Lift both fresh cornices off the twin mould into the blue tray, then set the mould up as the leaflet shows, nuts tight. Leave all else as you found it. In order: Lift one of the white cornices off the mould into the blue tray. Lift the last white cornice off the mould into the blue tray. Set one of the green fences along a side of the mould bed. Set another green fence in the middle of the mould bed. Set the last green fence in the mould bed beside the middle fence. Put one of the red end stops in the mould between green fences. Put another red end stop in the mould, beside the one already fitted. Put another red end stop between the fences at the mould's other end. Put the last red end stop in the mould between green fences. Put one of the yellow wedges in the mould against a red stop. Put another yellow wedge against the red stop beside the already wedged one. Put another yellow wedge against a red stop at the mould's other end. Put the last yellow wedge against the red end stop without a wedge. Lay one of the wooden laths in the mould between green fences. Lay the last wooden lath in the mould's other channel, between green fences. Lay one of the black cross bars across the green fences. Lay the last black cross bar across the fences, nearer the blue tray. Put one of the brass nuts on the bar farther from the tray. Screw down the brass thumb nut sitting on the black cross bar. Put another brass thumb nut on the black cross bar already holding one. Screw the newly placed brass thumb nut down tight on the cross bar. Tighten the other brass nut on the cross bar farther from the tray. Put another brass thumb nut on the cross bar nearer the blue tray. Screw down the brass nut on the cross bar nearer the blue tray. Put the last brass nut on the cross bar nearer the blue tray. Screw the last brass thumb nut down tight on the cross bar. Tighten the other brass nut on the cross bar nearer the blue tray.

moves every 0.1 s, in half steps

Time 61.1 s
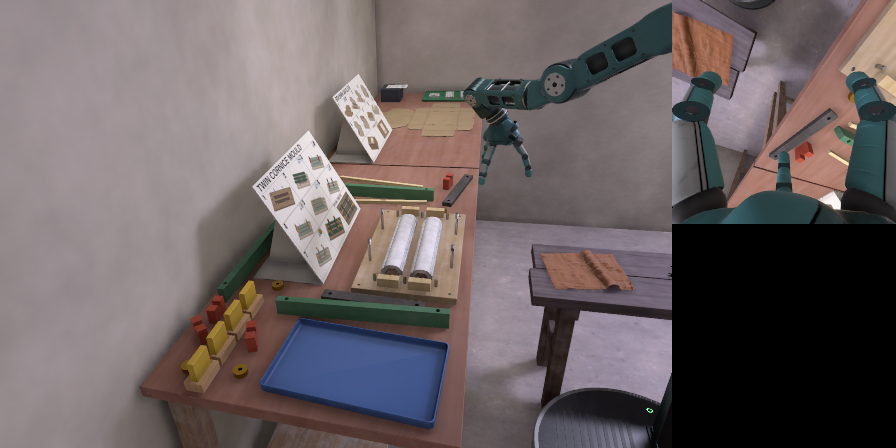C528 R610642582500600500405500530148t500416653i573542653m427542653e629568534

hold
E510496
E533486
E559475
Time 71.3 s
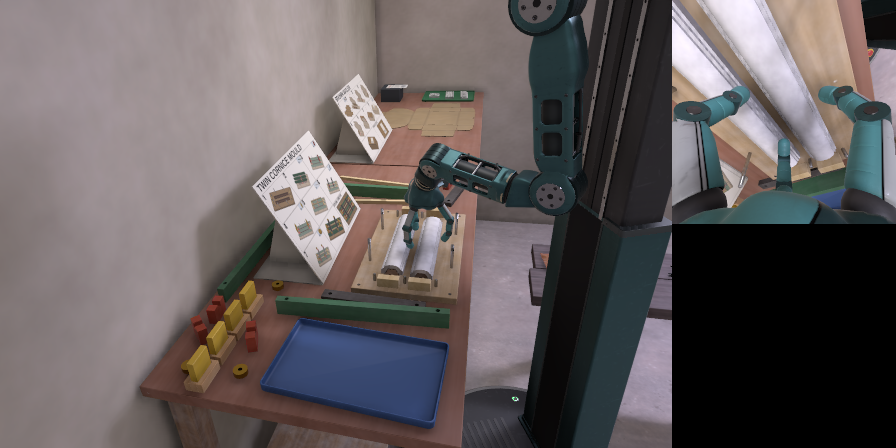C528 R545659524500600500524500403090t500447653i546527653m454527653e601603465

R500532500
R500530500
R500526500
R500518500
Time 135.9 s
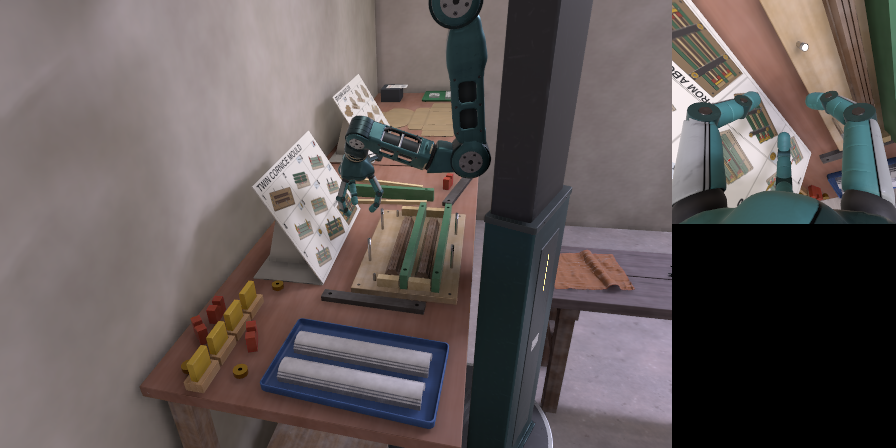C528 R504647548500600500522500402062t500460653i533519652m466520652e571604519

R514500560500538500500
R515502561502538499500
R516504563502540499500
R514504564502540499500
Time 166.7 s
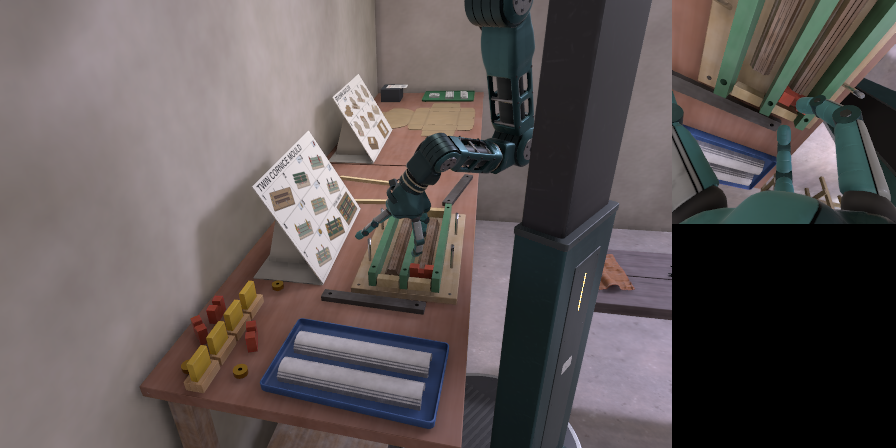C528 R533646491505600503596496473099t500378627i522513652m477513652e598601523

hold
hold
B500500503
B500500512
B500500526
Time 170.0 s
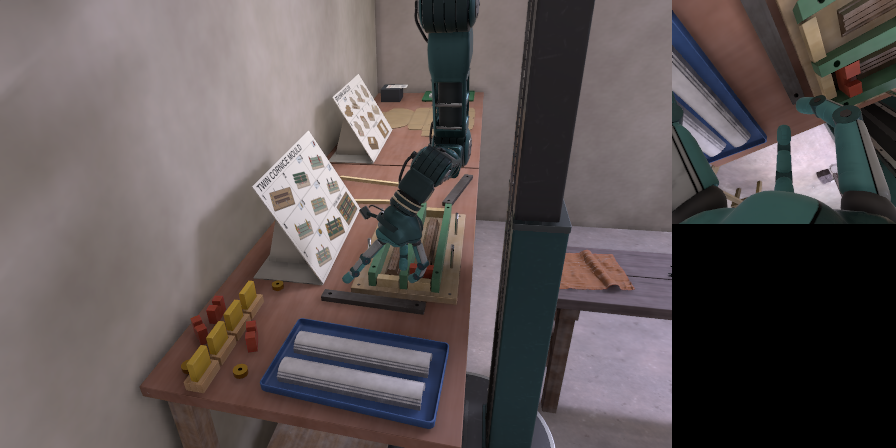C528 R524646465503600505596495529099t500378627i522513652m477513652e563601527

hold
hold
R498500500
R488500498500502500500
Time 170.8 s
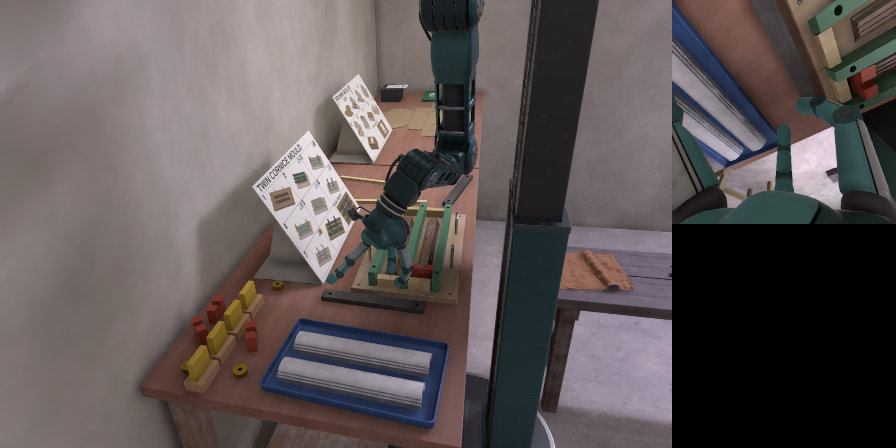C528 R514646461503600504598496520099t500378627i522513652m477513652e563603519

R404500472500524502500
R397502470500524504500
R397502470500524504500
R400504472498524504500
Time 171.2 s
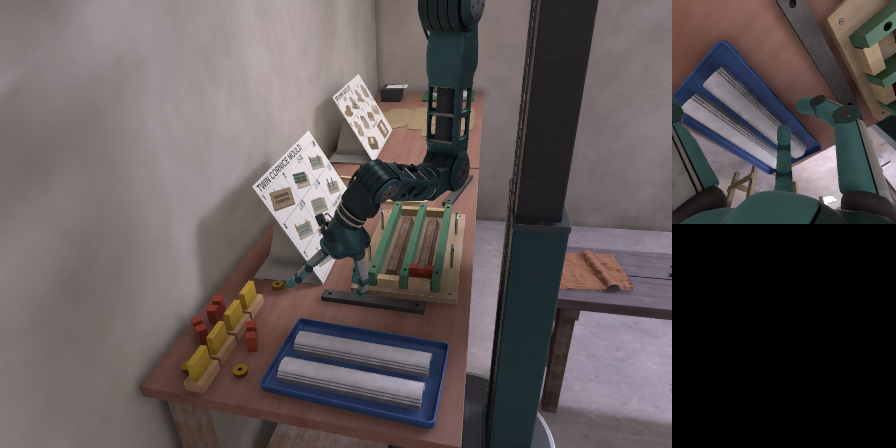C528 R493647455503600504600497503099t500378627i522513652m477513652e554605503

R402504472498524504500
R401508470498524504500
R401510470498524502500
R399512470498524502500
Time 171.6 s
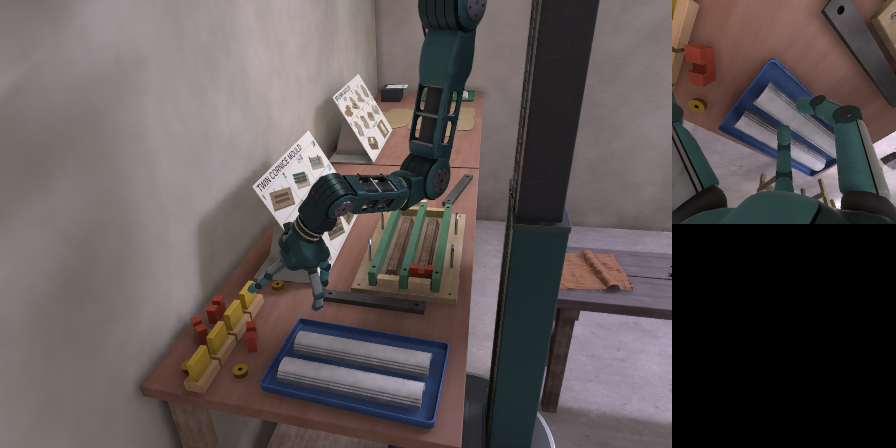C528 R473648449502600502599498486099t500378627i522513652m477513652e540602490

R400514472498524504500
R402516472498524504500
R406516472498522502500
R412516473498520502500
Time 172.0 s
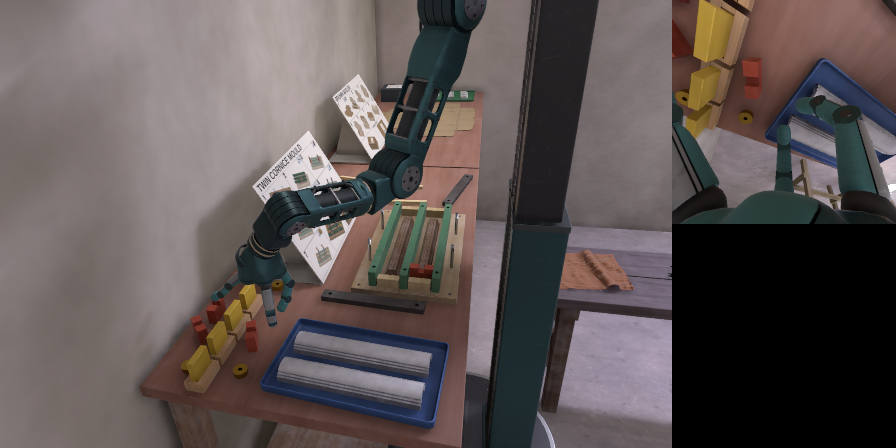C528 R455651443501600501596499471099t500378627i522513652m477513652e523595479

R422516477500520502500
R446512485500514502500
R470506490500508502500
hold
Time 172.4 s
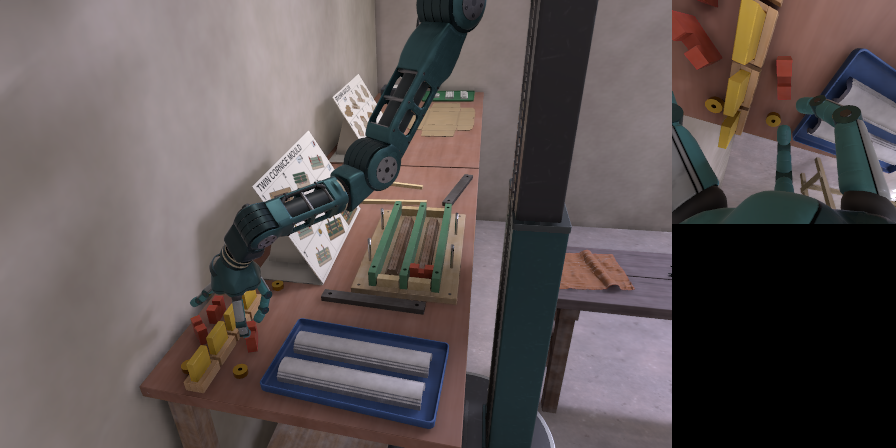C528 R443654440501600500592499461099t500378627i522513652m477513652e511586471

hold
R502500500
R500500500
hold
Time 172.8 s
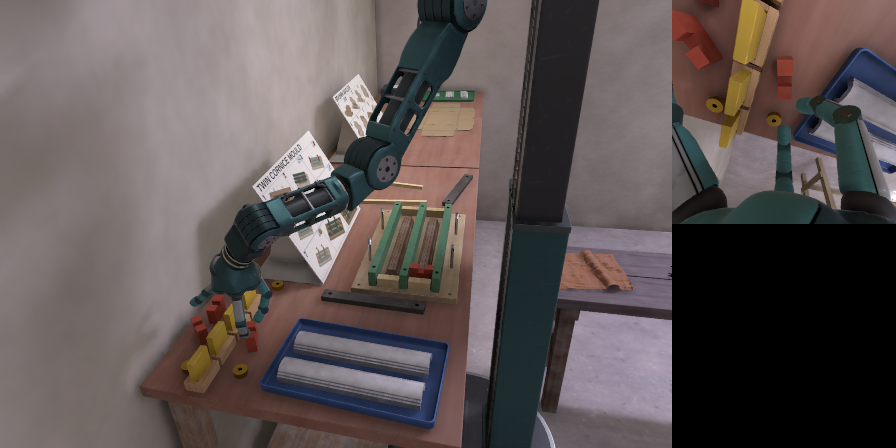C528 R442654440500600500592500461099t500378627i522513652m477513652e511586471

hold
hold
hold
Rt500524519m487508501
Rt500531523m481511504
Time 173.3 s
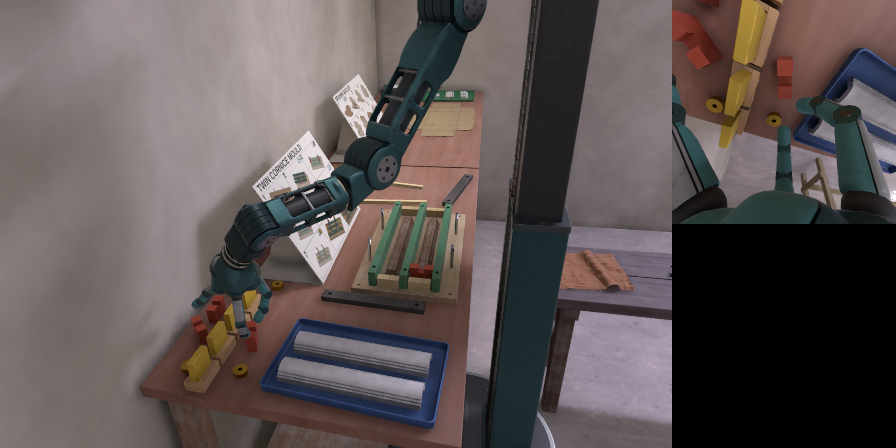C528 R442654440500600500592500461096t500388637i522513652m472516653e511586471

Rt500528520m481511503
Rt500531514m481511501
Rt500533510m481511499
Rt500533508m481511498
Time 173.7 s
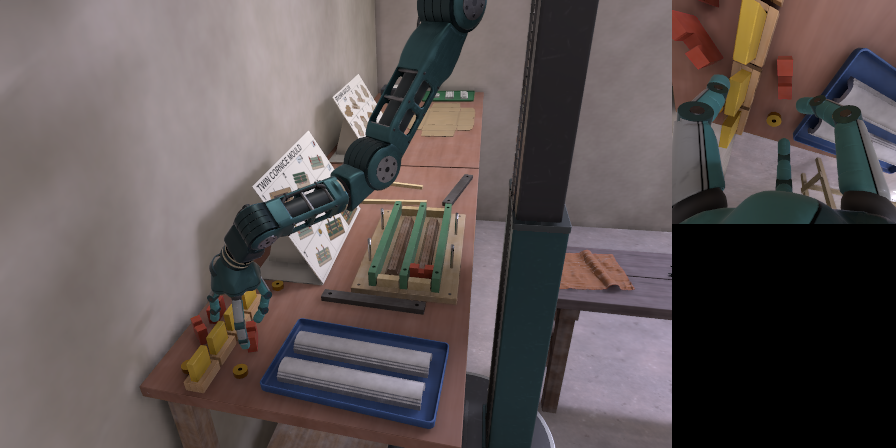C528 R442654440500600500592500461088t500423655i522513652m452528655e511586471

Rt500534503m481511496
Rt500531499m481511494
Rt500532496m481511493
Rt500523494m481511492
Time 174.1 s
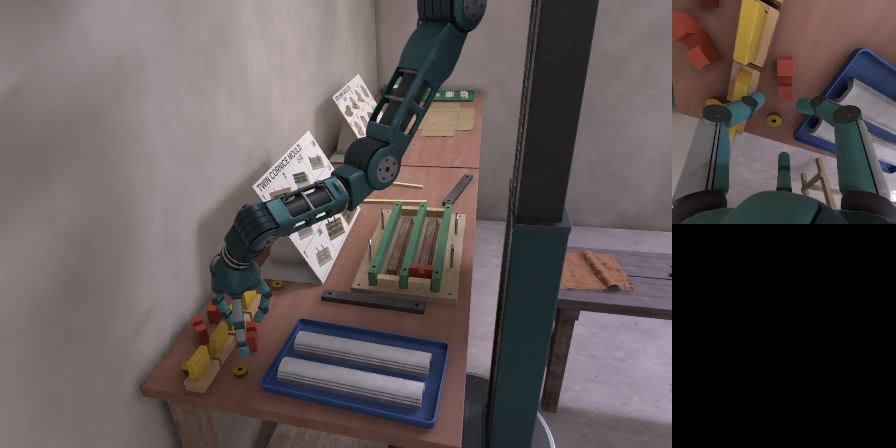C528 R442654440500600500592500461078t500469656i522513652m426542649e511586471

Rt500514494m482510490
Rt500504497m485508491
Rt500499499m489506493
R500502500m493504496
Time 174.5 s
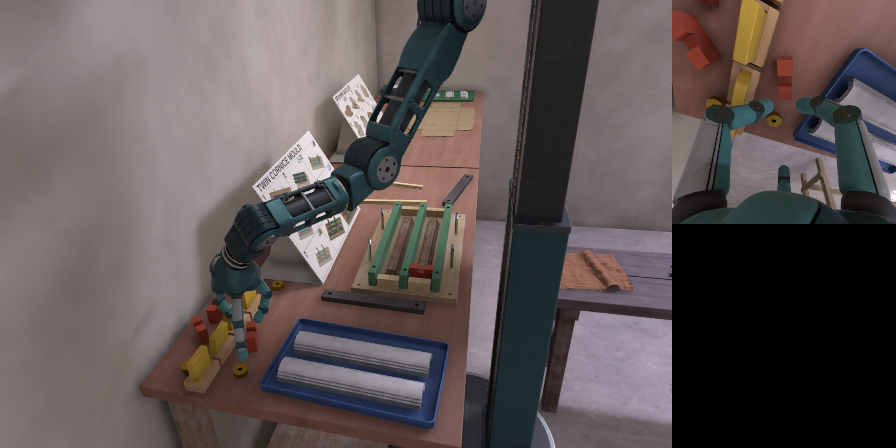C528 R442654440500600500592500461085t500477652i522513652m410552640e511586471

R500506500m494503497
R500516502m495503496
R502524502498500500500t500499500m495503496
R502530502m495503496
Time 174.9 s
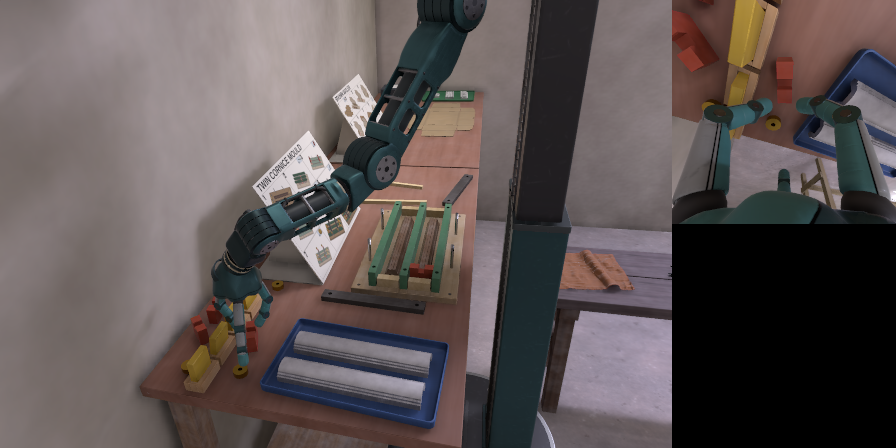C528 R443658440500600500592500461091t500475652i522513652m405555637e511586471

R500532502
R498530500
R500528500
R502520500
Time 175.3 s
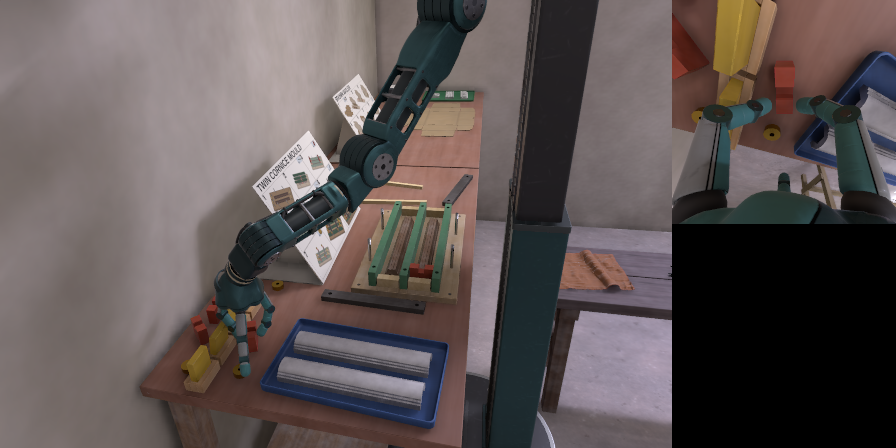C528 R443663440500600500592500461094t500474652i522513652m401557634e509584470

R500510500
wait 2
R500500500
hold
Rt500508500i493496500
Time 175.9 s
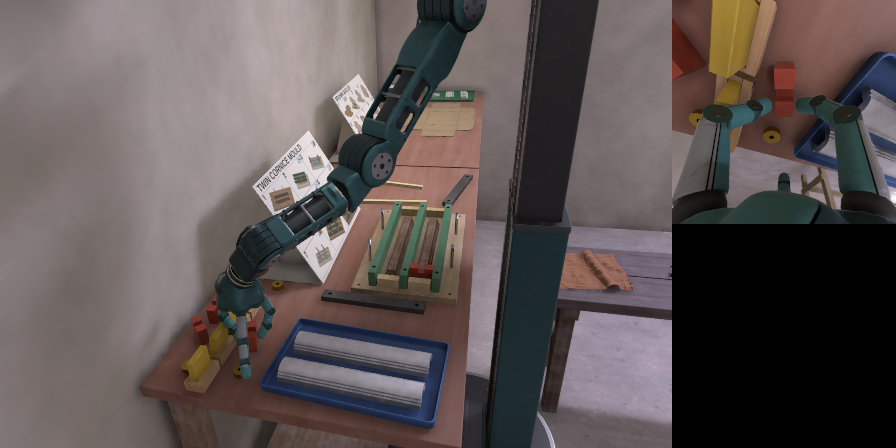C528 R443665440500600500592500461094t500474652i522513652m400557633e509583470

hold
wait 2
Rt500503500i496498499
Rt500504500i494497499
Rt500505500i493496498
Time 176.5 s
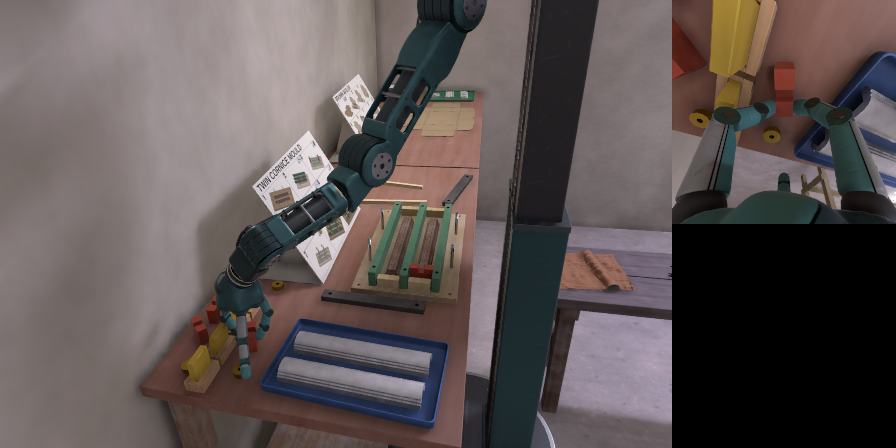C528 R442664440500600500592500461086t500481653i517510653m400557633e509583470

Rt500506499i491495497
Rt500506497i491495495
Rt500506496i490494494
hold
hold
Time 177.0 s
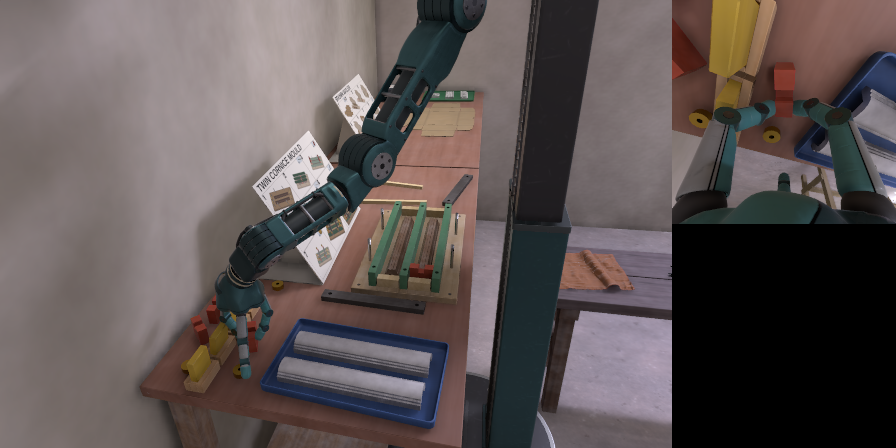C528 R443665440500600500592500461084t500482653i516509653m400557633e509583470

hold
R500494500
R500488500
R502474502
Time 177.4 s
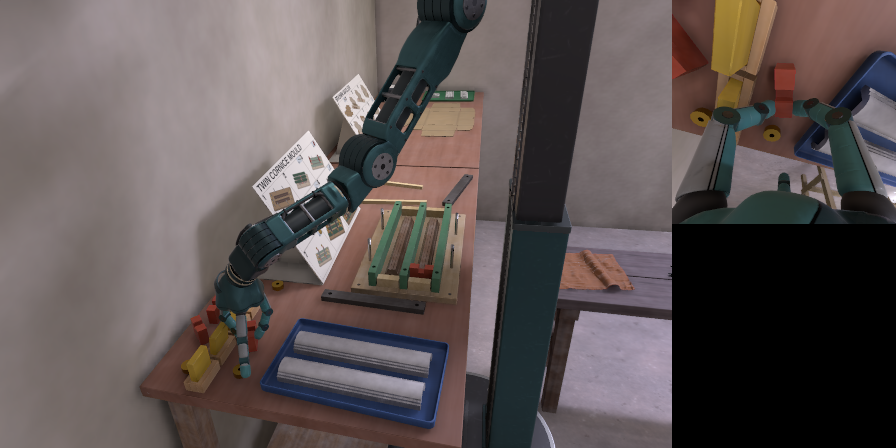C528 R442664440500600500592500461085t500481653i516509652m400557633e509584470

R506462504
R524452514
R542448525
R567450537
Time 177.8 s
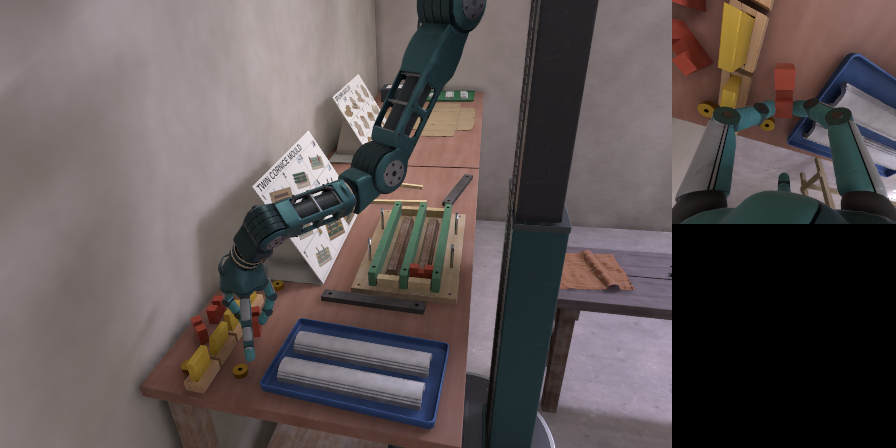C528 R447654442500600499592500461084t500481653i516509652m400557633e516591475

R581454547
R589458551
R591462553
R593468553
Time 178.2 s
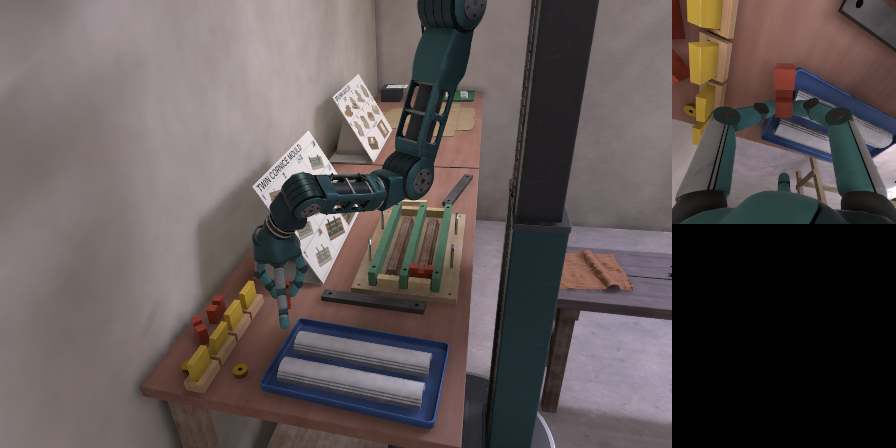C528 R464645452499600499592500461084t500481653i516509652m400557633e532600486

R593472553
R589476551
R579482545
R555490531
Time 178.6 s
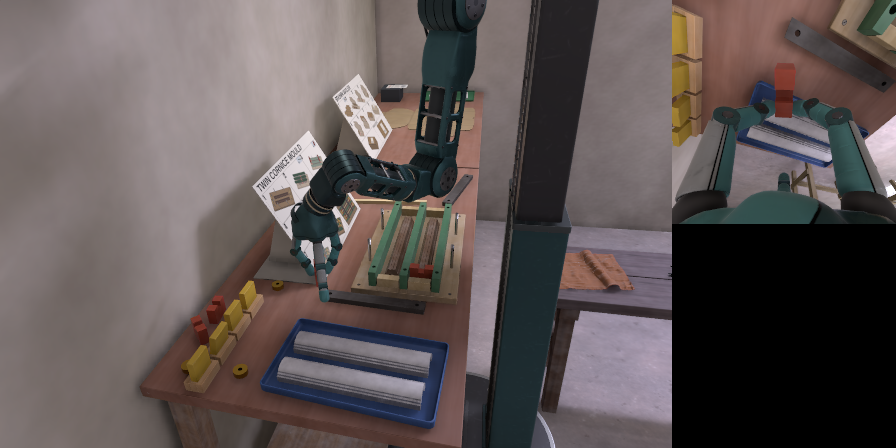C528 R482640462500600499592500461084t500481653i516509652m400557633e546604496

R528494518
R510498508
hold
hold
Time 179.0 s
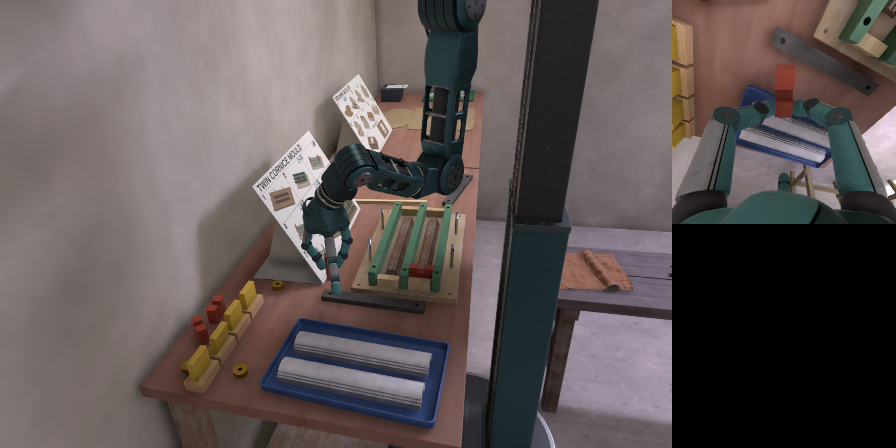C528 R486639465500600499592500461084t500481653i516509652m400557633e549604499

hold
hold
B499500497
B496500491
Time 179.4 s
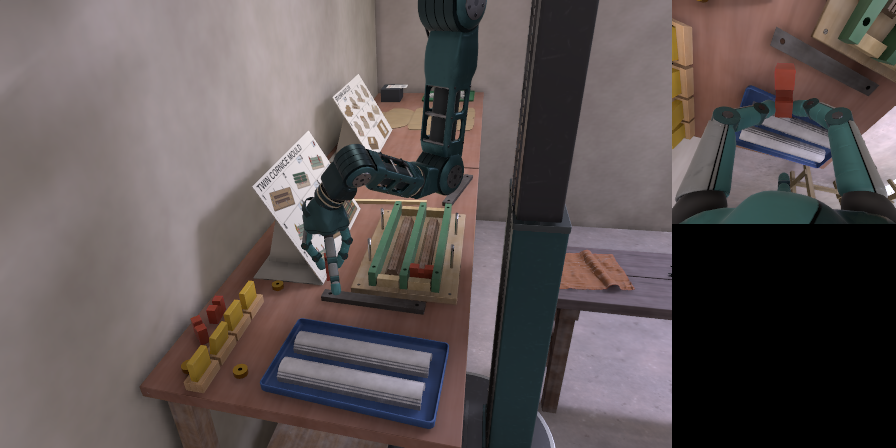C528 R486639465500600500592500461084t500481653i516509652m400557633e549604499

B493500484
B491500478
B488500473
B485500466
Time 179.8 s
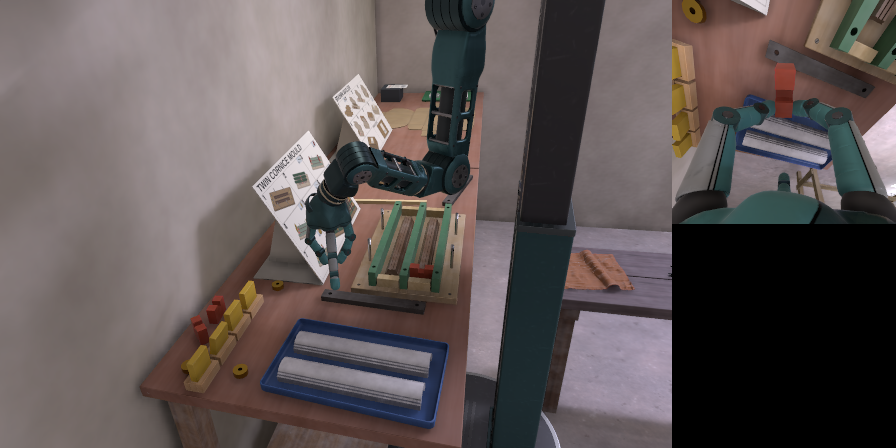C528 R488639470500600500589500454084t500481653i516509652m400557633e553604499

B483501460
B481501454
B478501449
R500500502 B476501445
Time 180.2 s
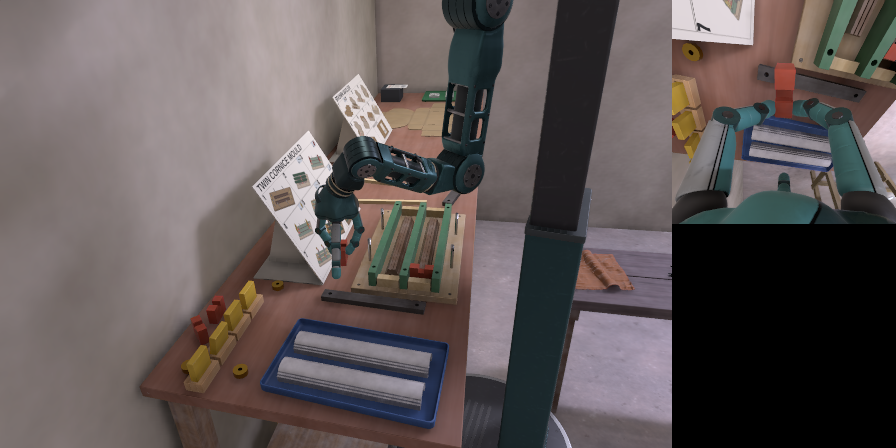C528 R493639480500600499581499442084t500481653i516509652m400557633e561604499

B474501439
B472502434
B470502429
B469502426
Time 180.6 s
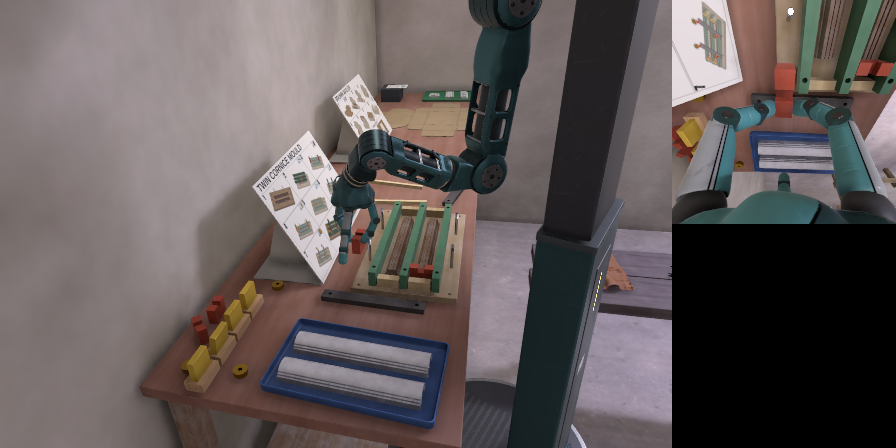C528 R502639492500600499568500427084t500481653i516509652m400557633e572604497

B467502422
B466503418
B465503415
B465503414
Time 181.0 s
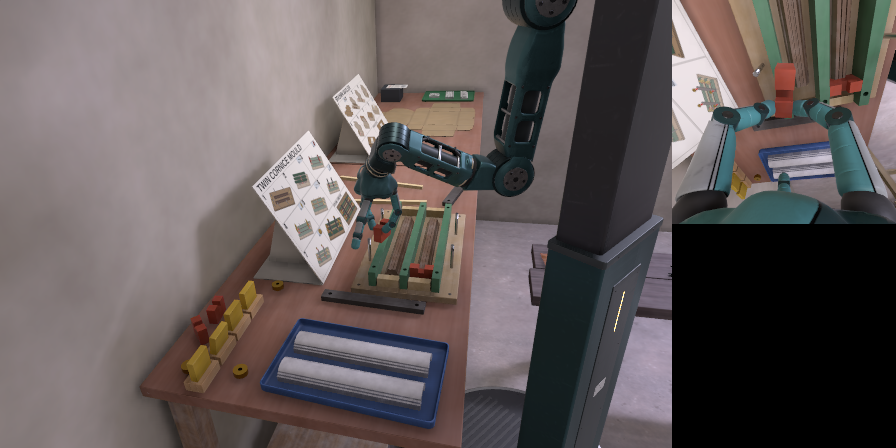C528 R516639503500600499549500413084t500481653i516509652m400557633e585604492

B464503414
B463503412
B463503411
B464504411
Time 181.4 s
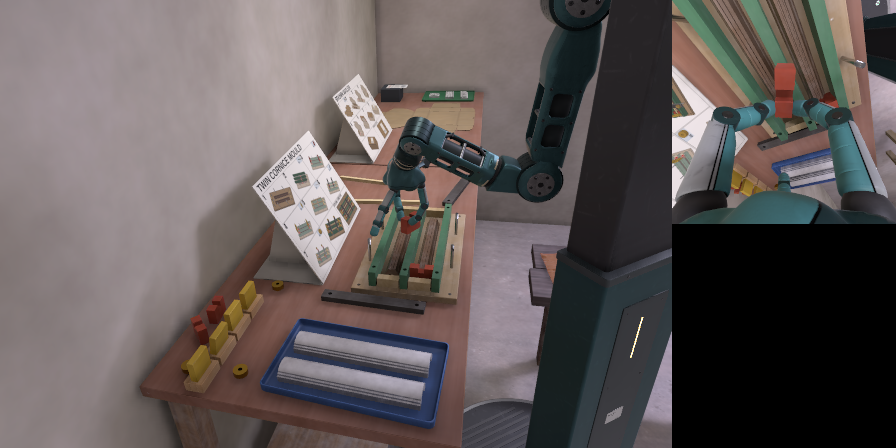C528 R534639512500600499525500403084t500481653i516509652m400557633e597604483

B464504411
B464504414
B465503417
B466503419
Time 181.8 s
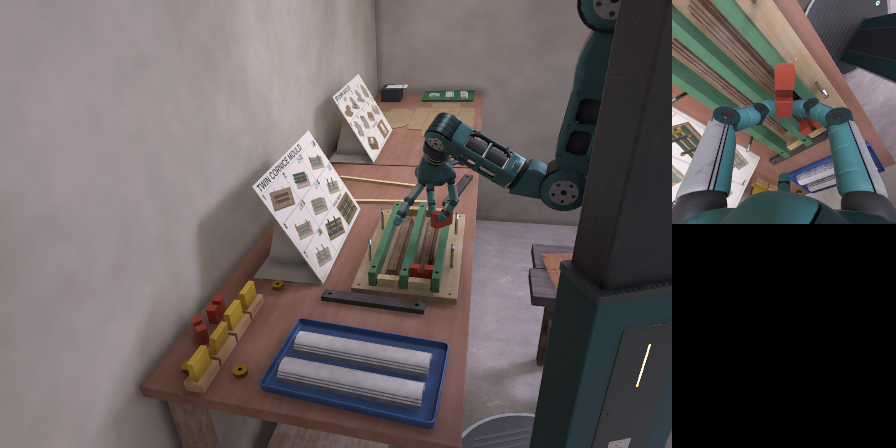C528 R552639516500600500500500400084t500481653i516509652m400557633e607604472

B466503421
B467503423
B469503428
B472503432
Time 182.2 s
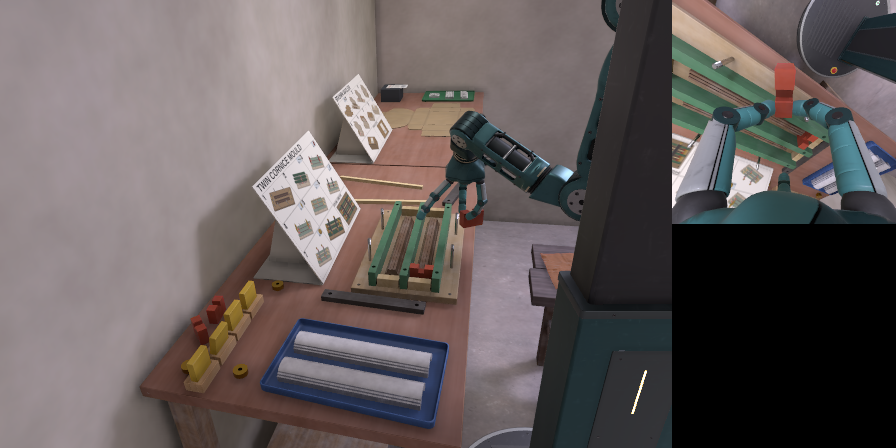C528 R570639514499600500477500403084t500481653i516509652m400557633e613604460

B473503438
B475502443
B477502449
B480502453
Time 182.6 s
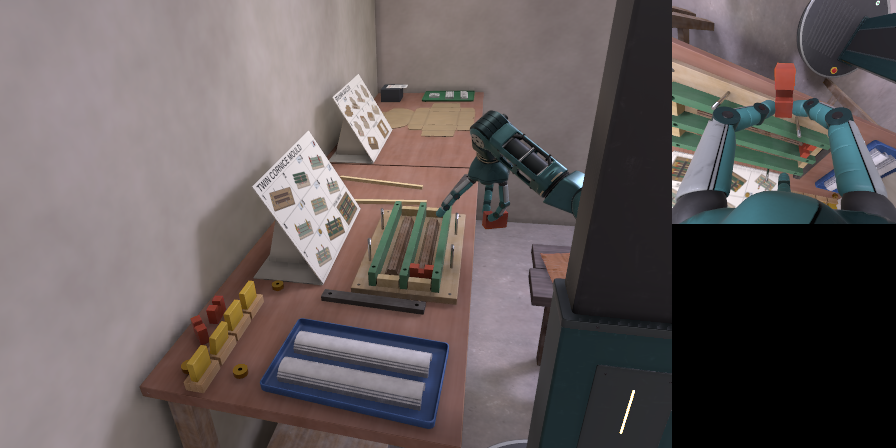C528 R582639511499600500461500408084t500481653i516509652m400557633e616604449

B482502458
B484501464
B486501470
R498500500 B489501475
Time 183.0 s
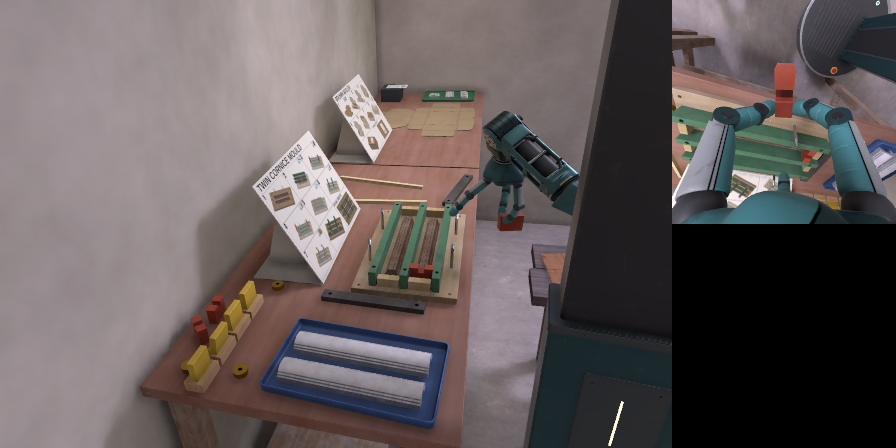C528 R589639508499600500452500412084t500481653i516509652m400557633e616604442

R498500500 B492501481
B495501487
B497501492
B499501498
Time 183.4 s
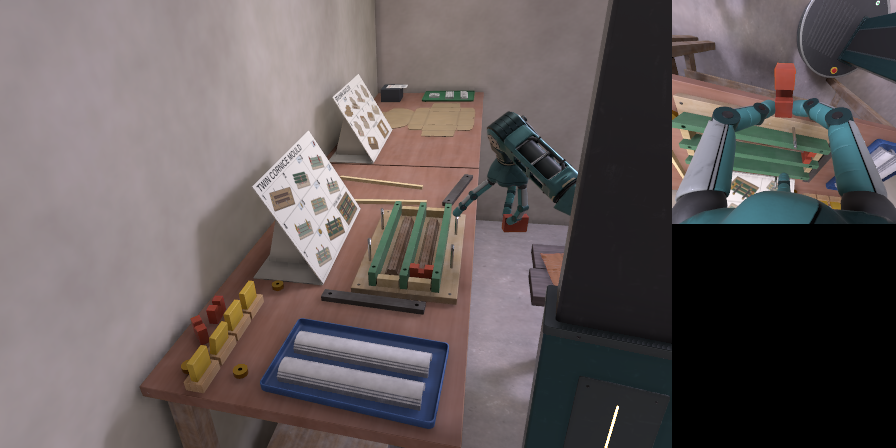C528 R591639507500600500449500414084t500481653i516509652m400557633e616604440

B500501503
B501501510
B501501517
B500501524
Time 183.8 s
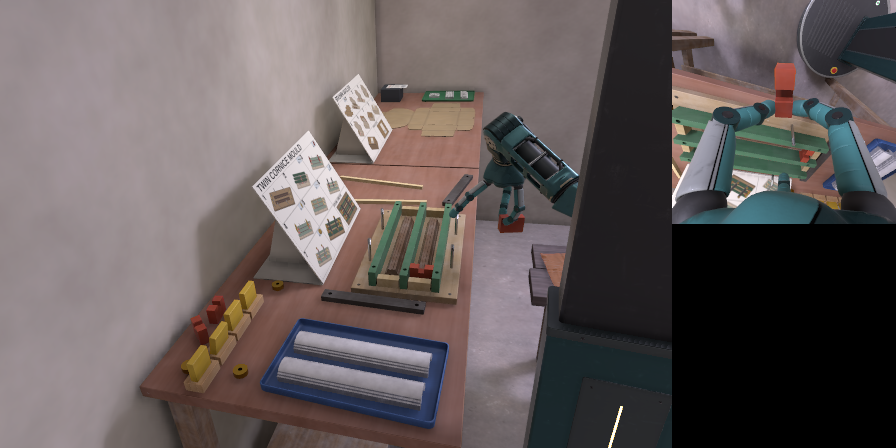C528 R588639506499600500452500412084t500481653i516509652m400557633e616604440

R498500500 B500501530
B500501536
R498500498 B500501542
B499501547
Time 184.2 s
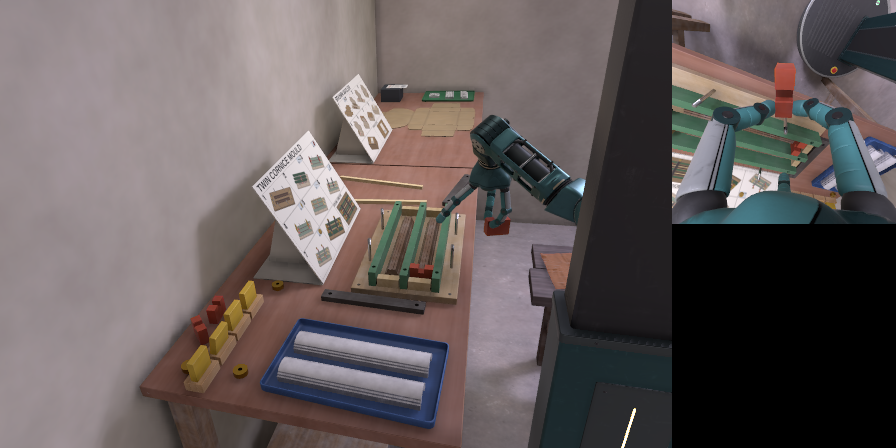C528 R580639504500600500460500408084t500481653i516509652m400557633e613604440

B499501553
B499501559
B500501563
B500501567
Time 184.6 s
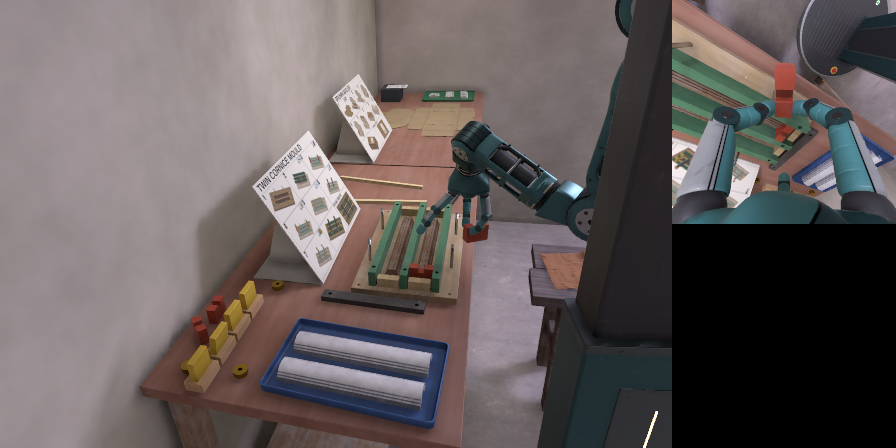C528 R564639496500600500478500402084t500481653i516509652m400557633e609604440

B499501570
B499501574
B499501579
R499498498 B499501582
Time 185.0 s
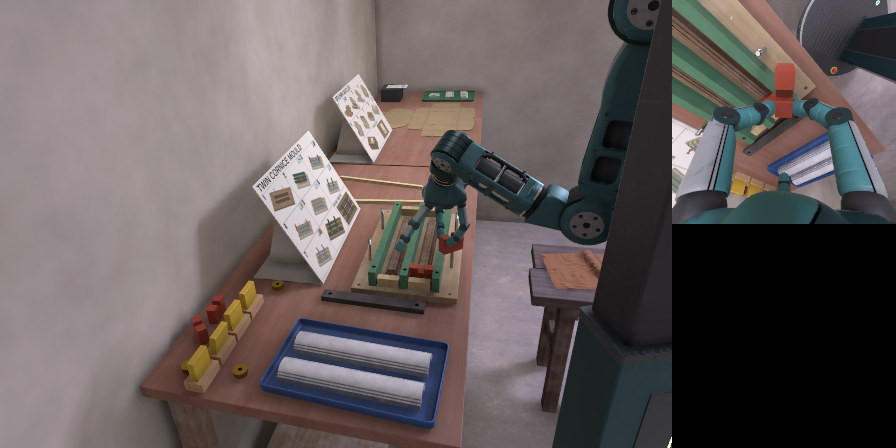C528 R548639484500600500500500400084t500481653i516509652m400557633e604604439

B499501584
B499501586
B500501588
B499501589
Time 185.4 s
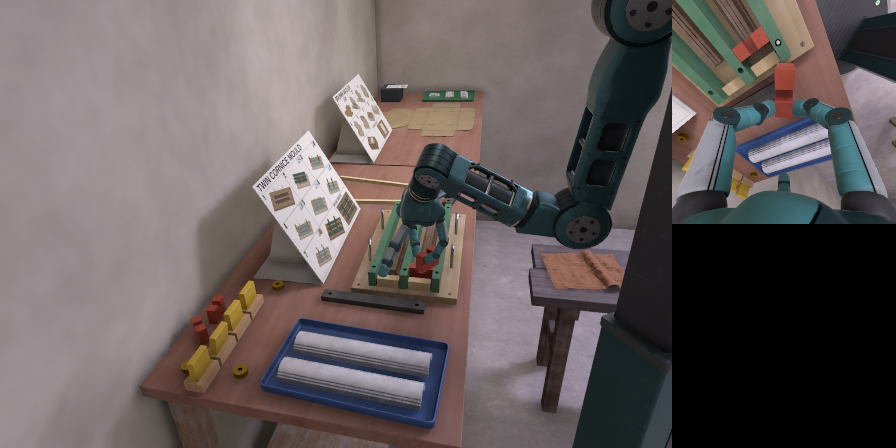C528 R533639466500600500525500403084t500481653i516509652m400557633e598604437

B499501590
B499502590
B499502591
B499502589
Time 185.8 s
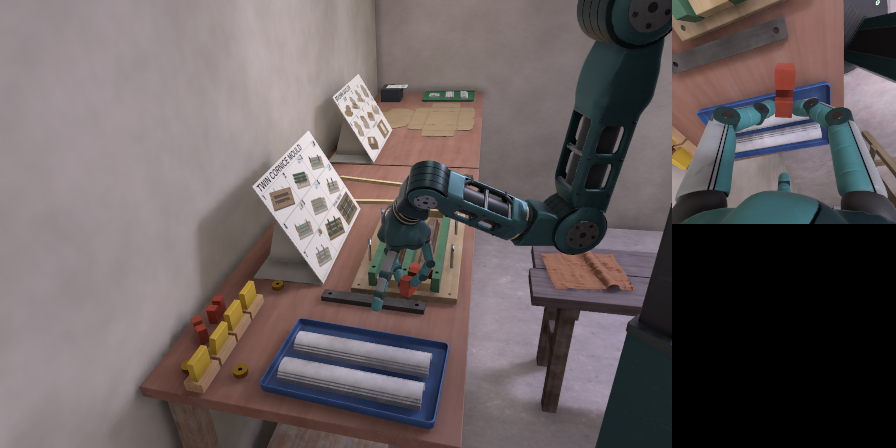C528 R523639447500600500546500411084t500481653i516509652m400557633e593604433

B499502588
R500500500 B499502587
B498502585
B498502584
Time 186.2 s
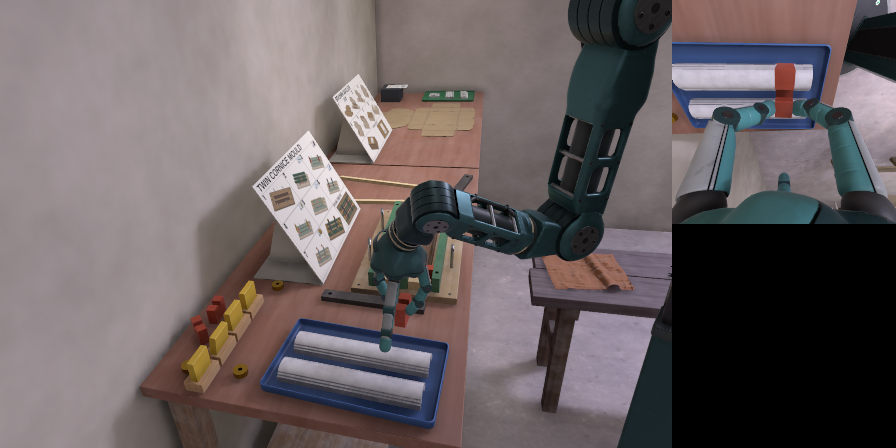C528 R518639424500600500566500425084t500481653i516509652m400557633e590604428

B498502582
B498502578
B498502574
B498503570
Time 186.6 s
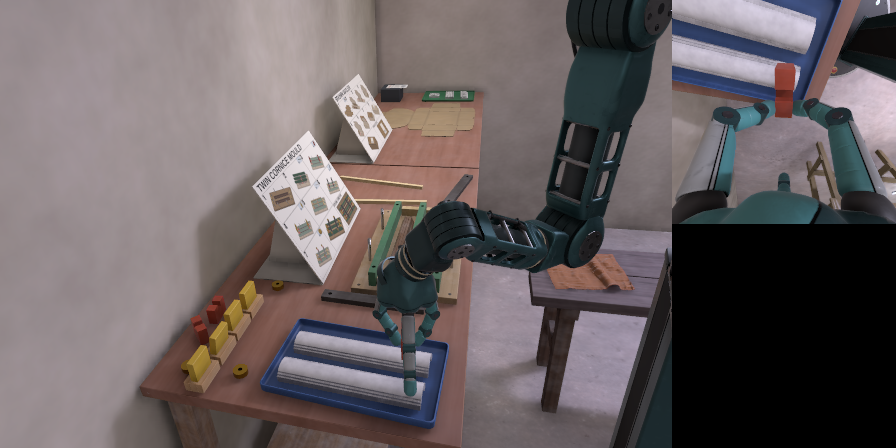C528 R519639400500600500583500444084t500481653i516509652m400557633e588604423

B498503566
B498503562
B498503558
R500500502 B498503553
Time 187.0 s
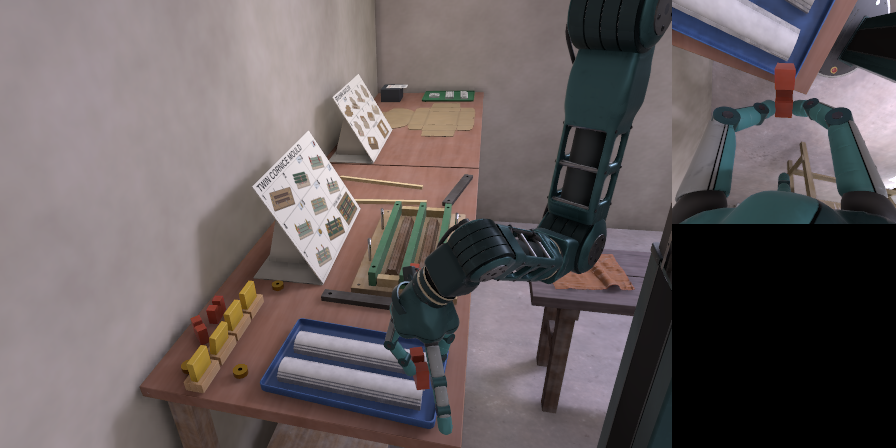C528 R524639385500600500592500460084t500481653i516509652m400557633e587604418

B498503548
B499503542
B499503536
B499503530
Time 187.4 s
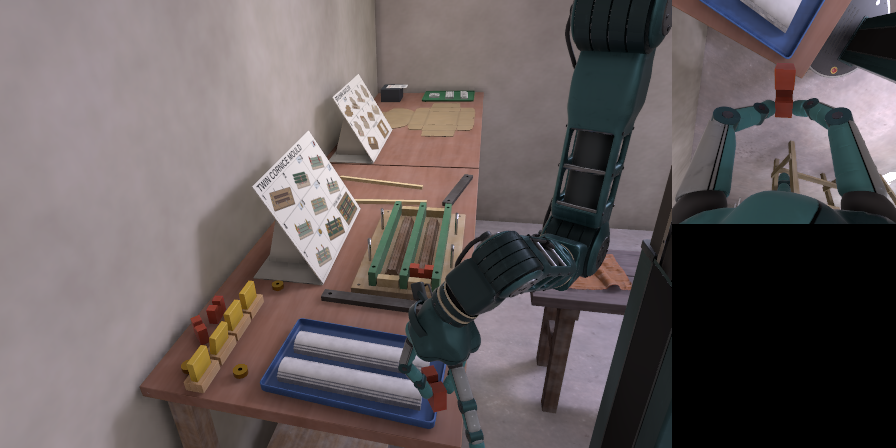C528 R528639375500600500596500471084t500481653i516509652m400557633e587604415

B499503524
B500503519
R500500502 B500503512
hold
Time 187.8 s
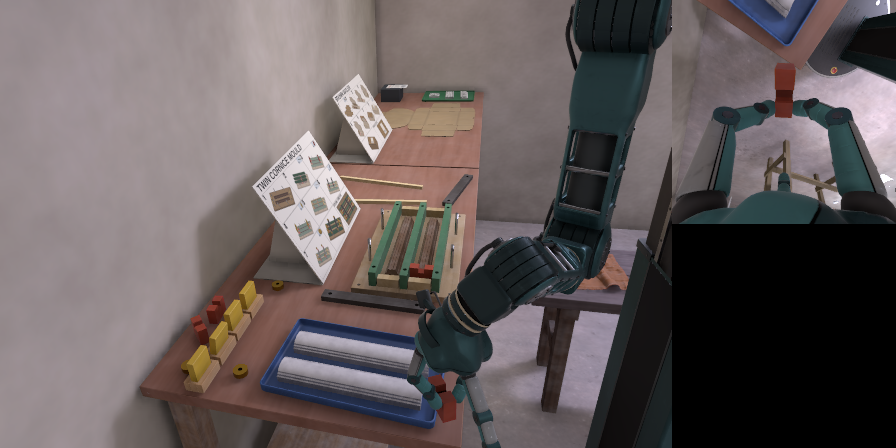C528 R530639371500600500597500475084t500481653i516509652m400557633e587604414

hold
hold
B500500500 E495500
E474500
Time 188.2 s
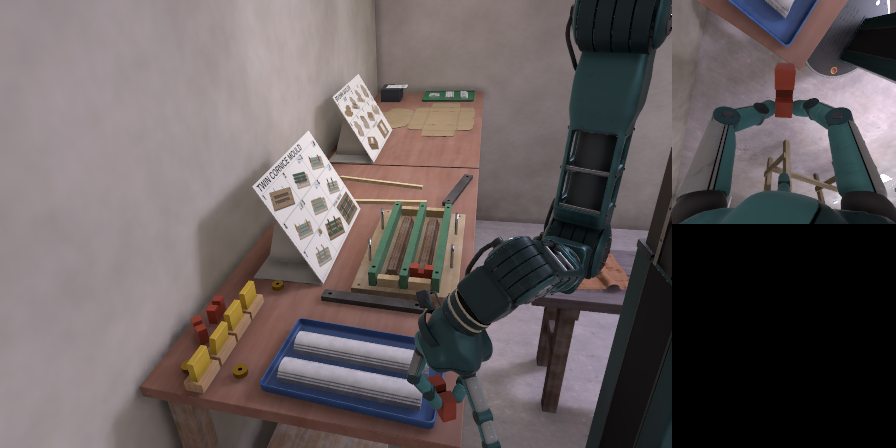C528 R530639371500600500597500475084t500481653i516509652m400557633e587604414

E442500
E411500
E394500
E398500
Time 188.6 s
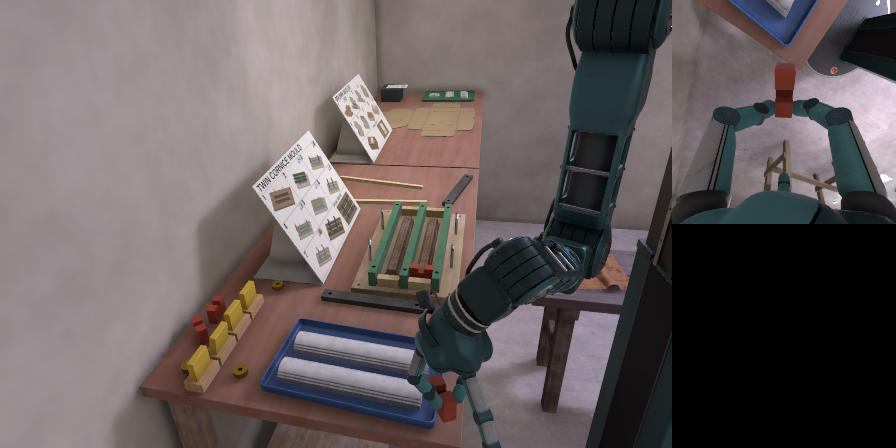C528 R530639371500600500597500476084t500481653i516509652m400557633e587604414

E423500
hold
hold
hold
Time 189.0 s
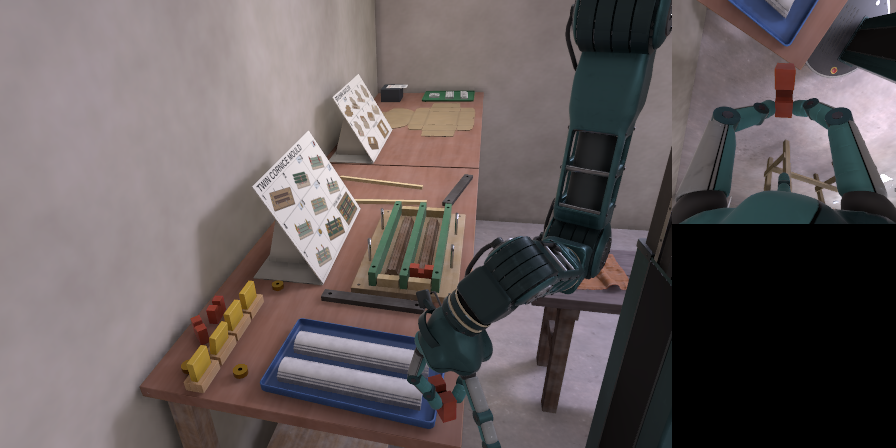C528 R530639371500600500597500475084t500481653i516509652m400557633e587604414

hold
hold
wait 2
R499500507500504500500
R499500516500508500500
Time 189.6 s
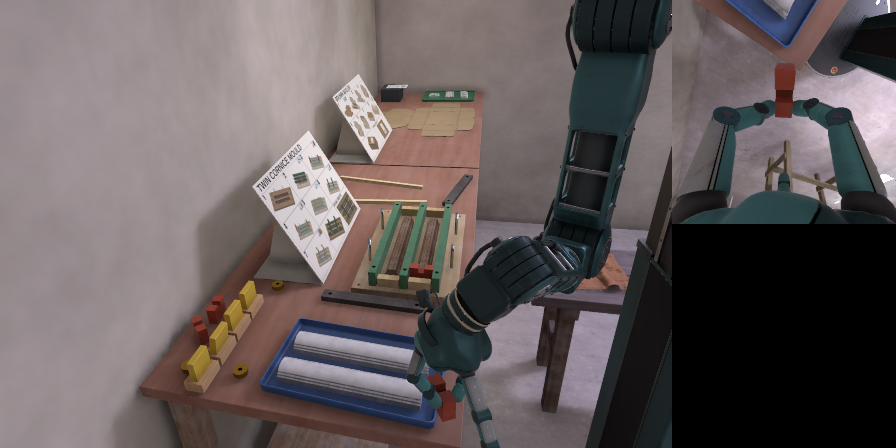C528 R530639372500600500597500474084t500481653i516509652m400557633e587604414

R495500537500518500500
R493498556499526498500
R491498572501534497500
R488498578501538497500
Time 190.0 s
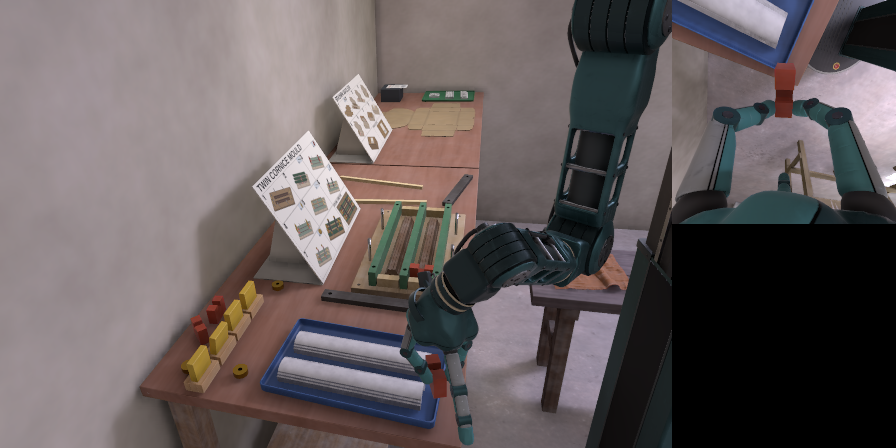C528 R529639382501600499591499459084t500481653i516509652m400557633e589605417

R489500582501540497500
R489500582501540497500
R489500582502540499500
R487500583502540499500
